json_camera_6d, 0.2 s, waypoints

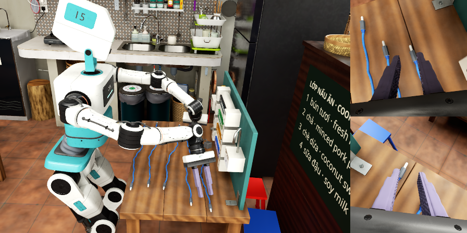R 126 317 1226, 18 98 -11, -92 13 -36, 35. L 117 80 1705, 7 49 87, 98 12 -14, 32. Base. Camera 885, 4 -90 -44
{"right": {"position": [0.126, 0.317, 1.226], "rotation": [0.334, -0.164, -0.928, -0.925, 0.133, -0.357], "gripper": 0.035}, "left": {"position": [0.117, 0.080, 1.705], "rotation": [0.170, -0.866, 0.471, 0.983, 0.117, -0.139], "gripper": 0.032}, "base": [0.000, 0.000, 0.000]}

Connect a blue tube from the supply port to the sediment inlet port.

{"right": {"position": [0.140, 0.334, 1.232], "rotation": [0.328, -0.163, -0.931, -0.928, 0.130, -0.349], "gripper": 0.035}, "left": {"position": [0.127, 0.095, 1.713], "rotation": [0.156, -0.867, 0.473, 0.986, 0.110, -0.124], "gripper": 0.032}, "base": [0.000, 0.000, 0.000]}
